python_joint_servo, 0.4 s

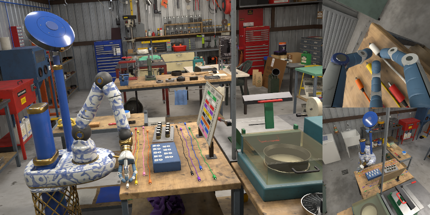R joints 1 23 -20 143 -96 37 -19, 322 -283 929, 0 -74 -67, 0 67 -74, 17, tips 0 -17 147, 14 8 147, -14 8 146. Torso joints 542. Base. Camera 471 -1662 1685, 3 96 -27, 100 -6 -7
arm.servo_j([0.023, 0.408, -0.354, 2.499, -1.667, 0.647, -0.324])
arm.gripper.move(0.017)
arm.move_thumb(0.000, -0.017, 0.147)
arm.move_index(0.014, 0.008, 0.147)
arm.move_middle(-0.014, 0.008, 0.146)
torso.move(0.542)
base.move(0.000, 0.000, 0.000)

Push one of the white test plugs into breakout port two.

arm.servo_j([0.030, 0.476, -0.377, 2.486, -1.755, 0.620, -0.228])
arm.move_thumb(0.000, -0.017, 0.146)
arm.move_index(0.014, 0.009, 0.146)
arm.move_middle(-0.014, 0.009, 0.146)
